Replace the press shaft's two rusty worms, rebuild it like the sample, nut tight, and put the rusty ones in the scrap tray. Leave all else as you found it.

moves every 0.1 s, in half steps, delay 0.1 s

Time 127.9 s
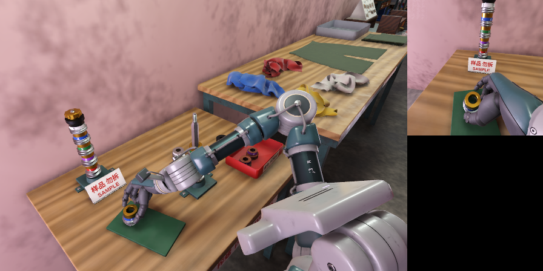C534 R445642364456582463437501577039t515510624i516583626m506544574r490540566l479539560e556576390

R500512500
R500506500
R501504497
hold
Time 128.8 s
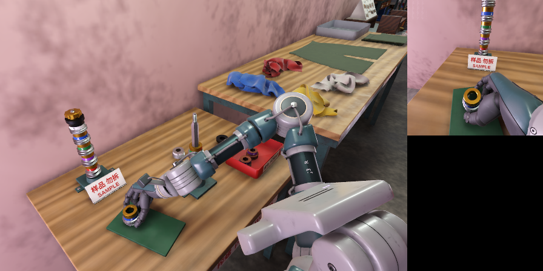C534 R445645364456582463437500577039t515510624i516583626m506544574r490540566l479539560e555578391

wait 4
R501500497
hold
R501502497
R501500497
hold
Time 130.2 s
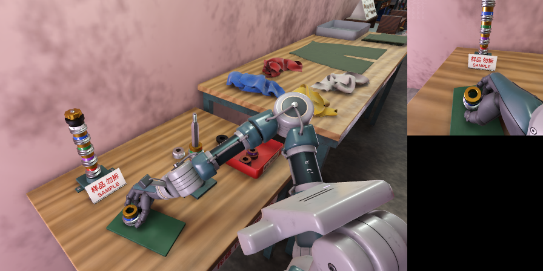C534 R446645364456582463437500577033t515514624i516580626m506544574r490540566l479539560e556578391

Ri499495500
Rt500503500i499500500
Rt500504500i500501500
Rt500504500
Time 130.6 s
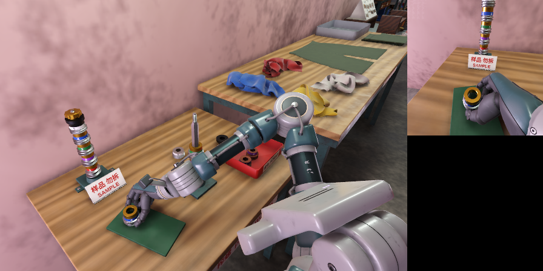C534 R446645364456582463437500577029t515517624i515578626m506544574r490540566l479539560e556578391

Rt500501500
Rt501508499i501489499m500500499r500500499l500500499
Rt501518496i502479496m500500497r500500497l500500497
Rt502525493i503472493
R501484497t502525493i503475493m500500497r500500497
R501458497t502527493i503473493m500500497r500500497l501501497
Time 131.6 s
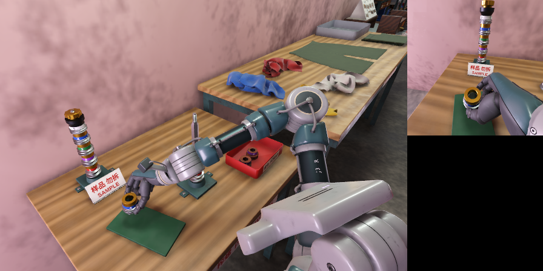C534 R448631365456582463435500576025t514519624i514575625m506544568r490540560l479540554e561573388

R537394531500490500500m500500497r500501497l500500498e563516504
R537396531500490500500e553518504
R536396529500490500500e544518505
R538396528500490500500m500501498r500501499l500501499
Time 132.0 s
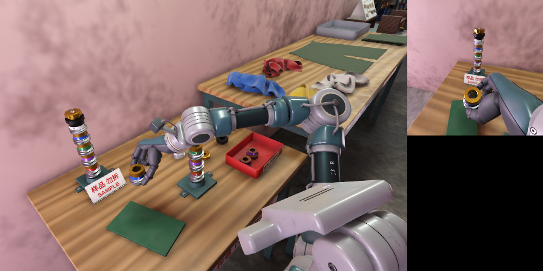C534 R455610371459582460431500572025t514519624i514575625m506544565r490541557l479540552e574574387

R542398531500490500500
R546402536500490500500
R551408541500490500500r499501499l500501499
R557412545500490500500
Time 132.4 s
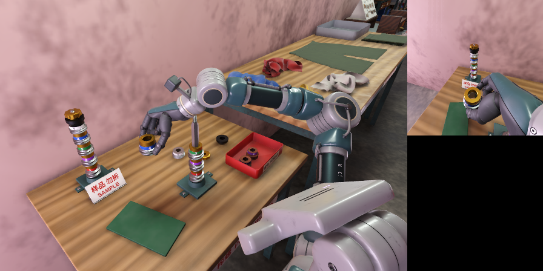C534 R464590378462582457426500567026t514519624i514575625m506545563r490541557l478541551e580576387

R564420551500490500500
R568432556500490500500
R574448562500492500500
R580466564499494498500
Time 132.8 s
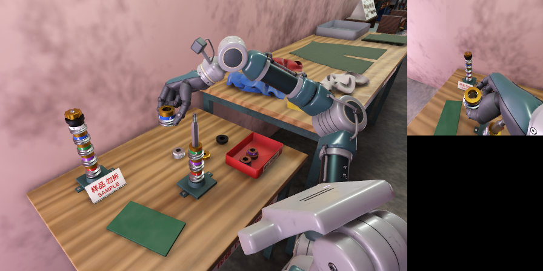C534 R477575389464582455421500561026t514519624i514575625m506545563r490542556l478542551e584578387

R576482559
R562496547e521534511
R540502528e514528510
R517504511e507516506
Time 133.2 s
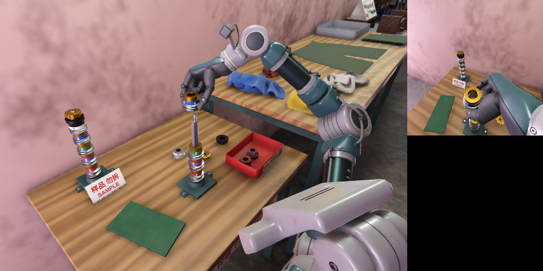C534 R491572400465582454420500560026t514519624i514575625m506545563r490542556l478542551e589583388

R502498499502498499500e502504499
hold
hold
hold
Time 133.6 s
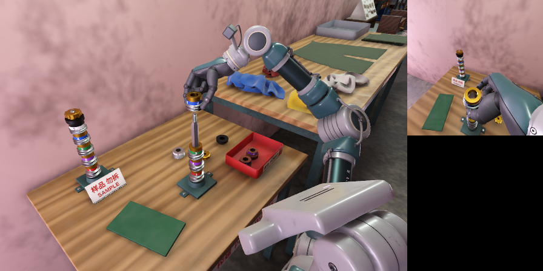C534 R492573401466582454419500559026t514519624i514575625m506545563r490542556l478542551e590585389

hold
R501504497500498500500
R501512497500494500500
R501526497
R499534498
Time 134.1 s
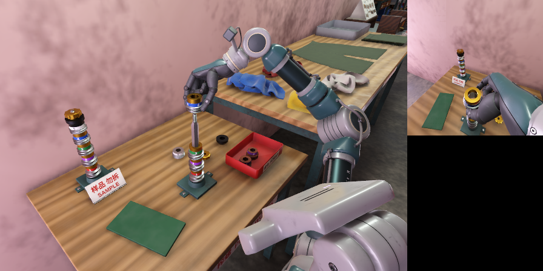C534 R492575401467582453418500557026t514519624i514575625m506545563r490542556l478542551e590586389

R499538498
R501538497
R500538496
R501540497
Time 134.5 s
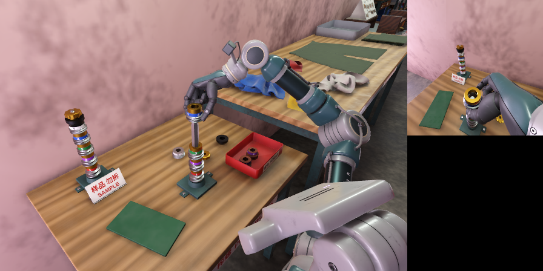C534 R492583401467582453418500557026t514519624i514575625m506545563r490542556l478542551e593590390

R501546497
R501556497
R501572497
R501578497
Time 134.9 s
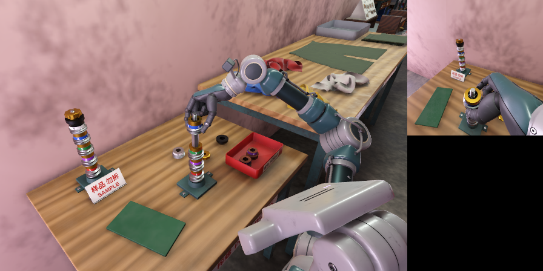C534 R492593401467582453418500557026t515519624i514575625m506545563r490542556l478542551e596597391

R501566497
R501544497500498500500
R501520497
Rt501527493r500501500
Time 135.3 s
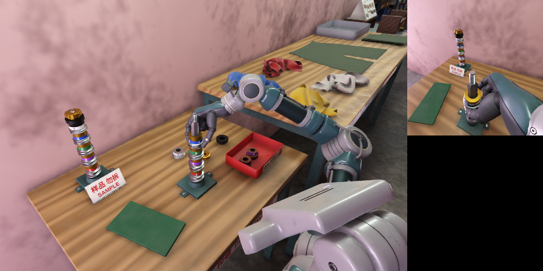C534 R492605401467582453418499557025t515519624i514575625m506545563r490542556l478542551e599604391

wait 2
R501508497t500514497i503486498
R501510497t501500500i500499500r500499500
Rt500499500i500501500
Rt500498500i499501500
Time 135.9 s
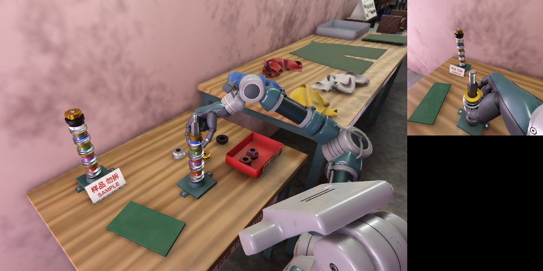C534 R492605401467582453418499557026t516519624i515576625m506545563r490543556l478542551e599605391

R500500496t499498500i499501500
R503496501t499498500i499502500
R516492520t499492500i500508500m500499504r500500503l500499503
R531492544500502500500t499493500i501507500m500498507r500499503
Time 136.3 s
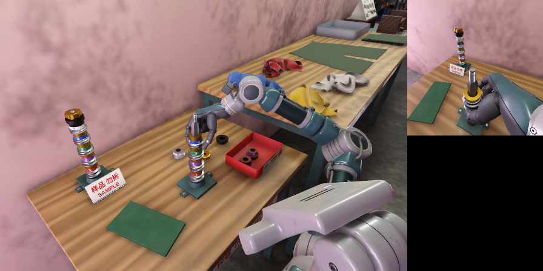C534 R492606401467582453418500557030t515516624i513579625m506545563r490542556l478542551e599605391

R538498567500506500500t500495500i502503500m500499509r500499507l501498506
R529510579500510500500l501499503
R499536577502520499500m500501504
R466562568502528499500m500500502r500500502l500500502
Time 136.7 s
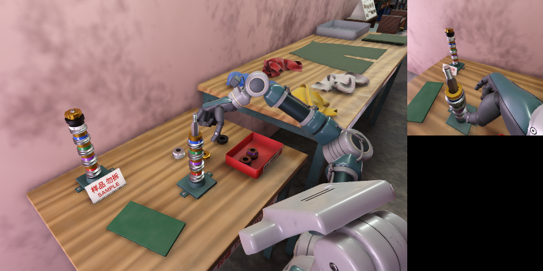C534 R498606413466582454420500560038t515510624i515584625m506543572r490540562l478540556e600607391

R446576561502534499500m500500502r500500502
R443576560502536499500r500500502e478496510
R443576560502538499500r500500502l500500502
R443576558503538501500
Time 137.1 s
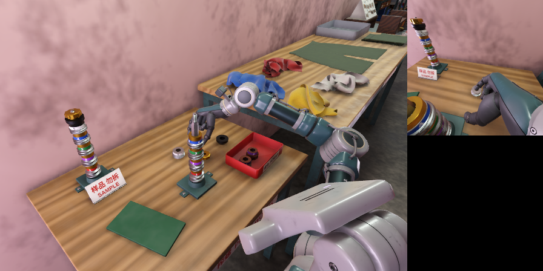C534 R490619427457582462434500575038t515510624i515584625m506543574r490540565l478540558e597606393

R447568552503534501500
R454558543503528501500l501499501
R466540530503520501500
R478524517501512502500
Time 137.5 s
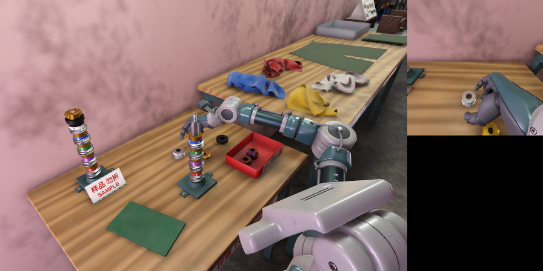C534 R479634439450582473453500588038t515510624i515583625m506543574r490540566l478539559e590602395

R490510508501508502500
hold
R497500499
hold
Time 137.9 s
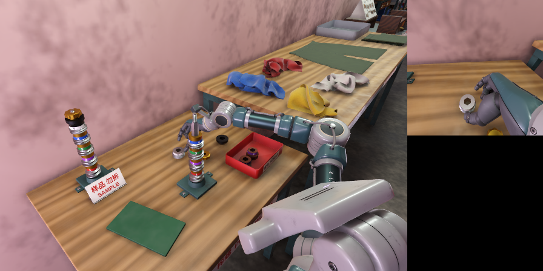C534 R476637442447582476459500591038t515510624i515583625m506543574r490540566l479539560e587601396

hold
hold
R488512492
R478528487
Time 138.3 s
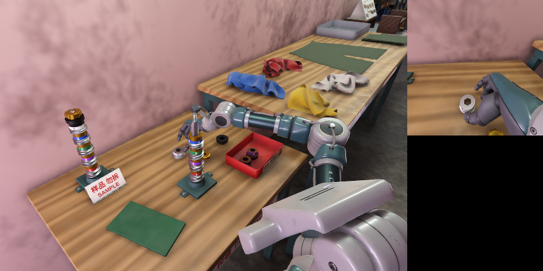C534 R476637442447582476459500591038t515510624i515583625m506543574r490540566l479539560e587600396

R479540489
R491540493
R499530496
R501518497
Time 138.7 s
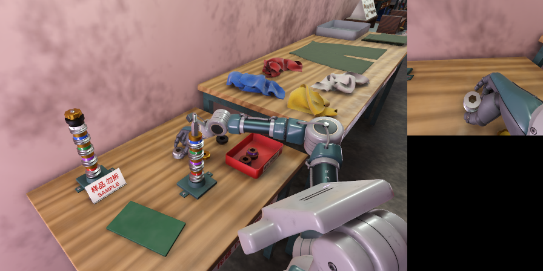C534 R472645441448582476459500591038t515510624i515583625m506543574r490540566l479539560e584600397

R499508498
R501504497
hold
R501500497
hold
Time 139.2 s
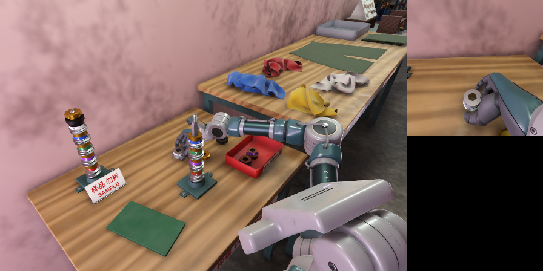C534 R472647441447582476459500591038t516510624i515583625m506543574r490540566l479539560e584601397

Rt499501500
hold
Rt500505500i500495500
hold
Ri500495500
Rt499504500i500495500
Rt499504500i500495500
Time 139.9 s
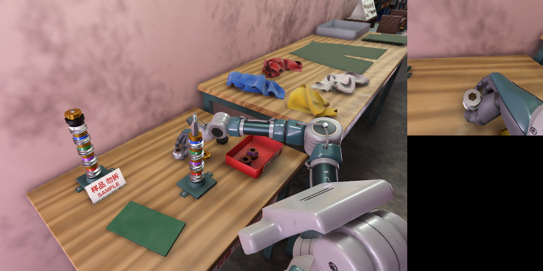C534 R472647441447582476459500591032t516513624i515578625m506543574r490540566l479539560e584601397

Ri500499500
Rt499504500i500501500
Ri500495499
Rt500514498i501485498m500500497r500500498l500501498
Rt501523495i503476494r500500497l501500497
R501484497t501527494i503475494m500500497
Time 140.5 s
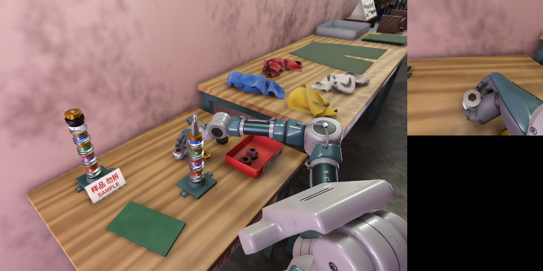C534 R472647441447582476459500591028t516516625i515574625m506543573r490540565l479539559e584601397

R500454496t501528493i503474493m500500497r500500497l501500497
R502418493m500500497r500500497
R504390483m500500497l500500497
R511380477m500500497r500500497l500500498e509478490
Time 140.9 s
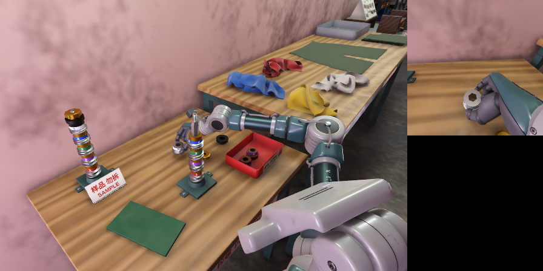C534 R472637440448582476459500591026t515517624i514574625m506544569r490540562l479539555e585599396

R514378469e511480489
R517382466t503526494m500500497r500501497l500501498
R516384464
R516384464m500500497r500501498l500501498
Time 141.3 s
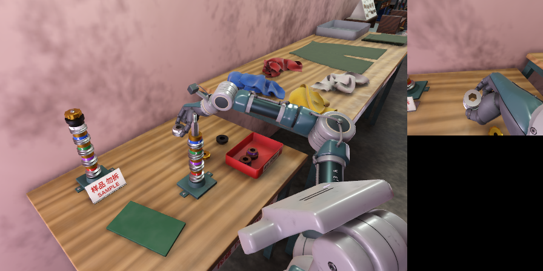C534 R475614435448582476459500591026t515517624i514574625m506544566r490540559l479540553e587594394

R518384463500498500500
R521386460m500501498r500501498l500501499
R524388455
R528394445
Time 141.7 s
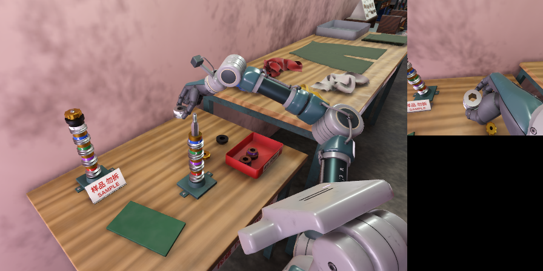C534 R479592427448582476458500591027t515517624i514574625m506544563r490541557l478541551e587587390

R533402434r499502499l500501500
R540420423e518486485
R546442410500498500500
R544470413498498501500
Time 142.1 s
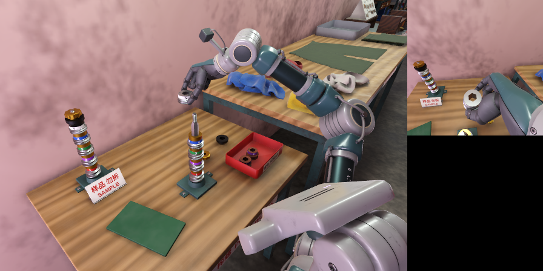C534 R486574414448582476457499591027t515517624i514574625m506545563r490543556l478542551e589580386

R538492426
R524504450
R511504477
hold
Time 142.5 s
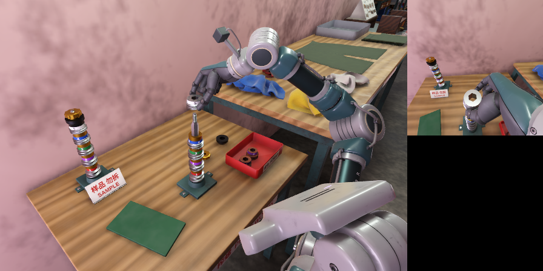C534 R493573401448582476457500590027t515517624i514574625m506545563r490543556l478542551e596583384

hold
R501498497
hold
hold
R500496496
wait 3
R501510497
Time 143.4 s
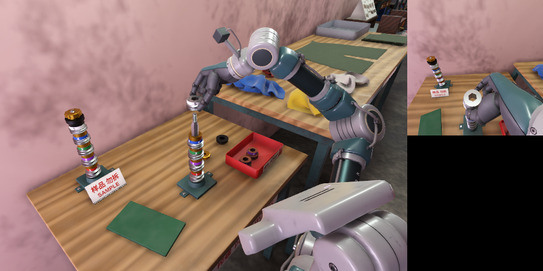C534 R493573401448582475457500590027t515517624i514574625m506545563r490543556l478542551e596583384

R501522497
R499534498
R499534498
R500534496
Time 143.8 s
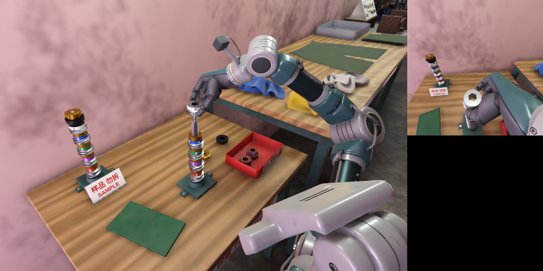C534 R493578401448582475457500590027t515517624i514574625m506545563r490543556l478542551e597585385

R501534497
R501534497
R501538497
R500542496
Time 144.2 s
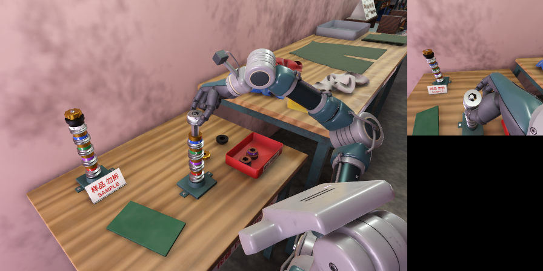C534 R493585401448582475457500590027t515517624i514574625m506545563r490543556l478542551e599590387

R500546496
R501544497t499526494
R503532497
R503518497
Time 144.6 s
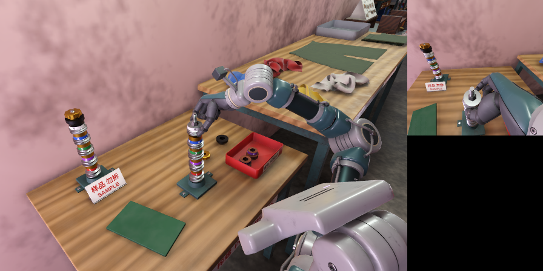C534 R492594401448582476457500590027t516517625i514575625m506545563r490543556l478542551e601596388

R503506497
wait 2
R501502497t500513498i502486498
R501504497t499500500i500499500
Rt500499500i500501500
Rt500499500i500501500
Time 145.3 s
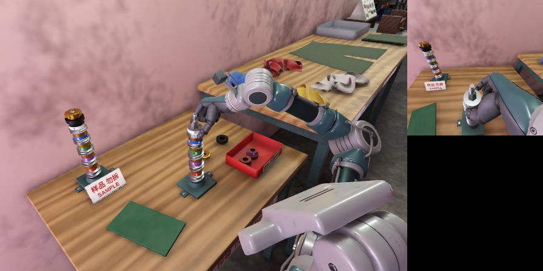C534 R492595401448582476457499590028t516517625i515576626m506545563r490543556l478542551e601598388

R501500497t500498500i500501500
R504498499t500497500i500502500
R524494508t499492500i500508500m500499504r500498504l501498502
R549492522t499492500i500510500m500500506r500499503l500499503
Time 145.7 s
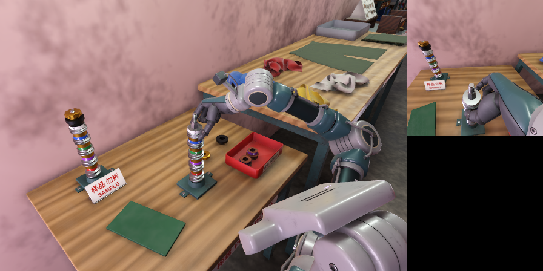C534 R493596401448582475457500590031t516515625i514578626m506545563r490543556l478542551e601598388

R568496539t499494500i500507500m500500507r500498507l501498505
R570504551t499498500i500502500m500500506r500500504l500499503
R557526566499498498500m500499505r500500504
R538548580499496498500r500500502l500500502
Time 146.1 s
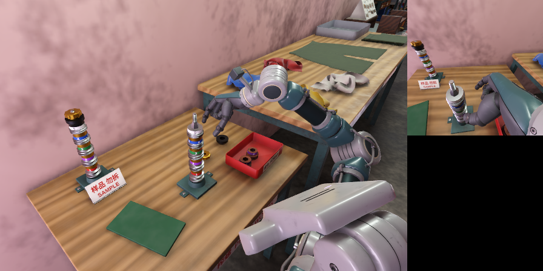C534 R504595408448582476457499590043t515507625i514587626m506544570r490541562l478540556e605608389

R524564587m500500502r500500502
R518566589502496499500r500500502
R518566589l501500502
R518566589502498499500m500500501r500499501
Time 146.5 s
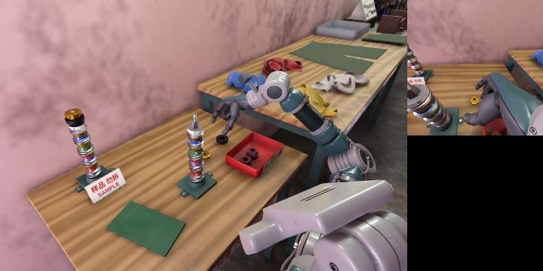C534 R511606425449582474455500589042t515507625i514586626m506543574r490541564l478540557e606619389

R518566589500498500500r500499501
R518566589
R520568589502498499500
R520564587502498499500
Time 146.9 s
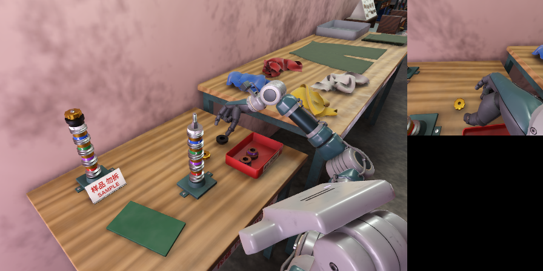C534 R514620444449582472453500588042t515507625i514586626m506543574r490541566l479540559e606622389

R519556578502498499500
R516546566502498499500
R512530544
R507516525e488488507
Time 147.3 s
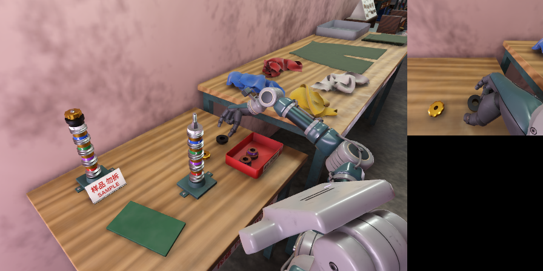C534 R518632460450582472451500587042t515507625i514586626m506543574r490541566l479540559e604616390

R502506510
R501506504
hold
hold
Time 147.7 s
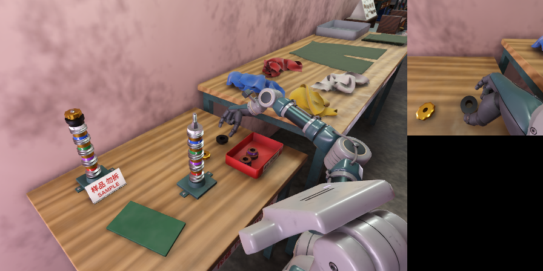C534 R519635464450582472451500587042t515507625i514586626m506543574r490541566l479540559e602614391

hold
R493514492
R485532489
R487544488
R493538492
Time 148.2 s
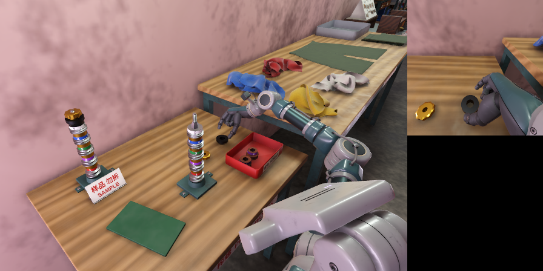C534 R517638464450582472451500587042t515507625i514586626m506543574r490541566l479540559e603615391

R499526496
R500516496
R500508496
R501504497
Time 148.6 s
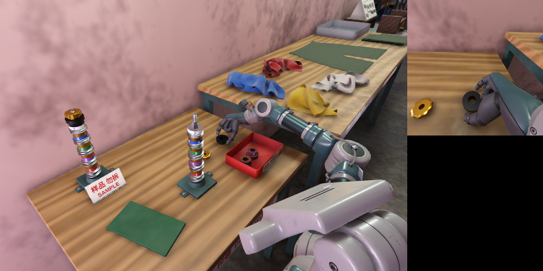C534 R516644463450582472451500587042t515507625i514586626m506543574r490541566l479540559e603617391

hold
R501500497
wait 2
Rt500503500i500497500
hold
Ri500497500
Rt500503500i500496500
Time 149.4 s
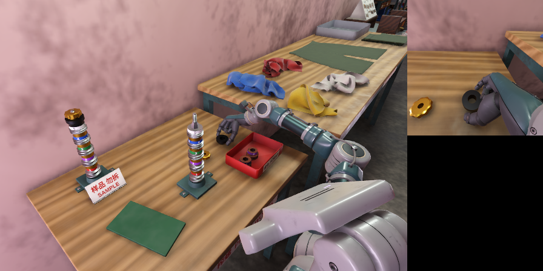C534 R516645463450582472451500587039t515510625i514584626m506543574r490541566l479540559e603617391

Rt500503500
Ri500496500
Rt500503500i500495500
Rt500503500i500494500
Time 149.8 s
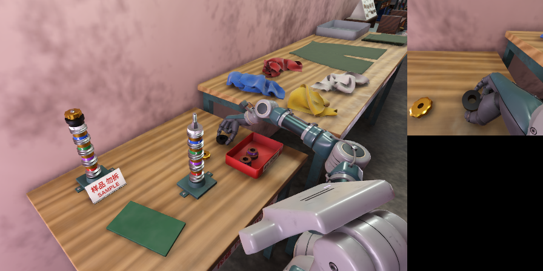C534 R516645463450582472451500587034t515512625i515580626m506543574r490541566l479540559e603617391

Rt500503500i500494500
Rt500504500i501500500
Rt501506499i501492499m500500499
Rt501514498i502485497m500500497r500500497l500500498
Rt502520496i503477495
Ri502479495m500500497l501500497
R500482496t501521496i502478495m500500497r500500497
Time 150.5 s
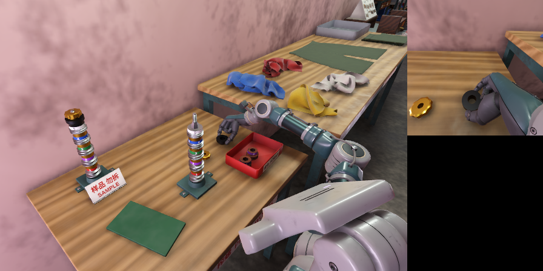C534 R516645463450582472451500587029t515515624i515575625m506544572r490541564l478540558e603617391

R500454496m500500497l501501498
R495420487t502521496m500500497r500500497l500500498
R490400467
R483394449500502500500m500500497r500501497l500500498
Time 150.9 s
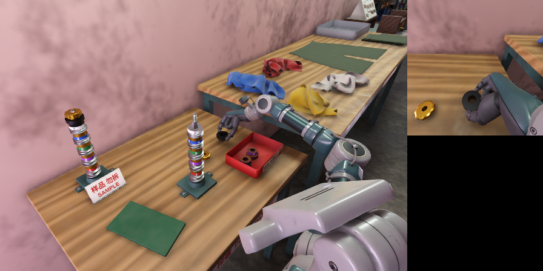C534 R516638463450582472451500587029t514515624i514575625m506544569r490540561l479540555e603615391

R479398437500504500500
R475402433500504500500
R474404431m500500497r500501498l500501498
R476404430500502500500
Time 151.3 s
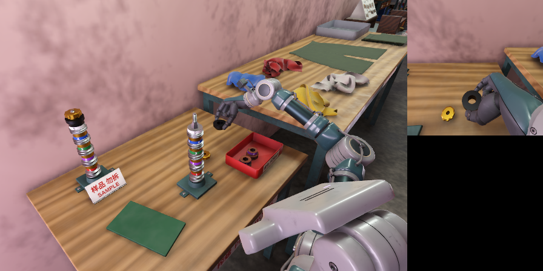C534 R512618452450582473453500588029t515515624i514575625m507544566r490541558l478540553e603611390

R476404430498504501500
R476404430t501521496m500501499r500501499l500501499e492456495
R476404430501504502500
R476406430
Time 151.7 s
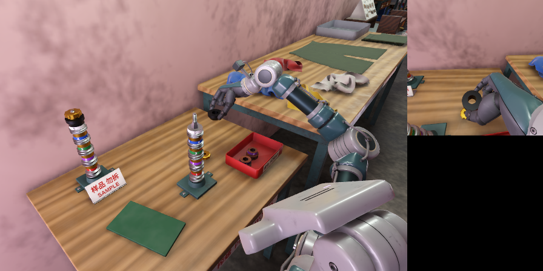C534 R507599438449582474455500589029t515515624i514575625m507544563r490542557l478541551e602603389

R477402432500504500500
R475404428
R474408424500504500500
R471426417
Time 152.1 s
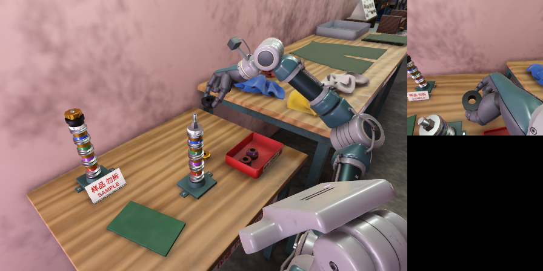C534 R502581424449582475457500590029t514515624i514575625m507545563r490543556l478542551e599590386

R467450406501502502500
R468480408
R473502422
R483510449
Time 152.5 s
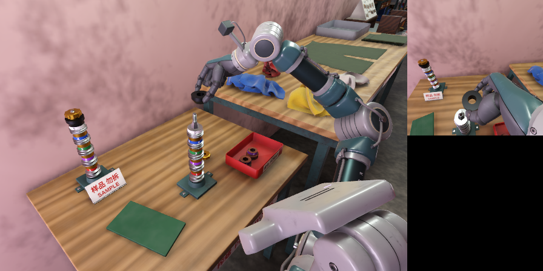C534 R495571407448582477459500591029t514515624i514575625m507545563r490543556l478542551e597580382

hold
hold
hold
hold
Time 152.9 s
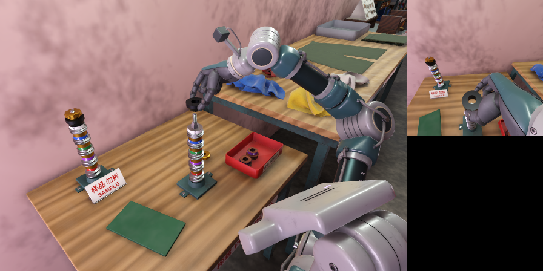C534 R493572401448582476459500591029t514515624i514575625m507545563r490543556l478542551e598579381

R501508497
R501520497
R499528498
R499528498
